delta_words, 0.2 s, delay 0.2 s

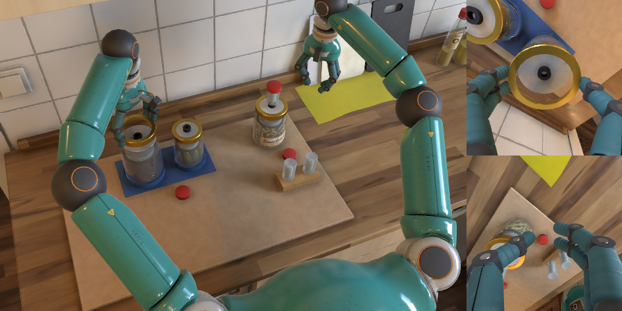R 232 822 927, 1 100 -1, 91 -1 -42, 24, tips 0 -21 145, 12 20 146, -12 20 147. L -214 831 767, 0 100 -1, -53 0 -85, 87, tips 0 53 145, 12 -50 147, -12 -50 146. Base. Camera 1021, 2 77 64, 100 -2 0

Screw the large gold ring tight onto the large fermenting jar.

R right 0 open 1t500500500i500500500m500500500 L down 15 close 15t500484500i500513500m500513500 B500500500
